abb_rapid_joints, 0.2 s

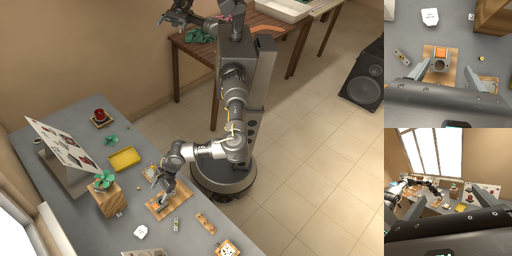R joints 89 36 -36 138 -53 -8 -61, 395 -19 570, 27 96 -7, 96 -25 14, 110. L joints -33 88 17 101 -55 -23 -48, 418 671 92, 36 26 -90, 60 -80 1, 82. Torso joints 748. Base. Camera 260 1286 1216, 1 -68 -73, -100 -2 1
T_ROB_R: MoveAbsJ [88.6,36.2,-35.7,138.4,-53.4,-7.8,-61.0], vmax, fine, tool0;
T_ROB_R: g_MoveTo 110.0;
T_ROB_L: MoveAbsJ [-32.6,88.3,16.8,101.1,-55.2,-22.7,-48.0], vmax, fine, tool0;
T_ROB_L: g_MoveTo 82.2;
Set_torso [748.0];
Set_base [0.0,0.0,0.0];

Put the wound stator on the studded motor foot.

T_ROB_R: MoveAbsJ [88.7,36.2,-35.6,138.4,-53.4,-7.7,-60.9], vmax, fine, tool0;
T_ROB_L: MoveAbsJ [-38.5,93.9,14.0,97.1,-48.9,-19.4,-41.0], vmax, fine, tool0;
